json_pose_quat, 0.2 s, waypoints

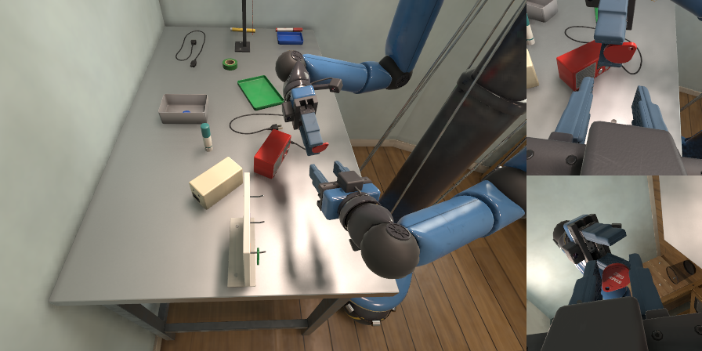R 416 -92 201, 33 91 -26, -22 -19 -96, 32. L 425 -33 182, -32 -88 -34, -94 34 0, 43. Base. Camera 738 192 615, -35 -51 -79, -85 53 4
{"right": {"position": [0.416, -0.092, 0.201], "rotation": [0.607, -0.768, 0.195, -0.062], "gripper": 0.032}, "left": {"position": [0.425, -0.033, 0.182], "rotation": [0.469, 0.469, -0.672, 0.330], "gripper": 0.043}, "base": [0.000, 0.000, 0.000]}

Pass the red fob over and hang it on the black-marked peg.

{"right": {"position": [0.416, -0.093, 0.200], "rotation": [0.606, -0.768, 0.195, -0.062], "gripper": 0.029}, "left": {"position": [0.422, -0.045, 0.186]}}
